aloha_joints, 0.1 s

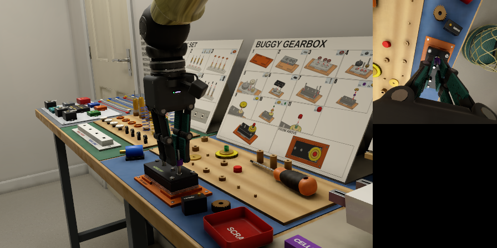R joints 110 31 53 107 -80 -60 -3, 704 -88 73, 0 0 -100, -94 34 0, 15. Torso joints 710. Camera 213 -556 291, 73 64 -24, 65 -76 -6
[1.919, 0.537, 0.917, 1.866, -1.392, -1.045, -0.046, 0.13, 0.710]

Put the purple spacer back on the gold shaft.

[1.913, 0.533, 0.913, 1.865, -1.398, -1.037, -0.043, 0.09, 0.711]
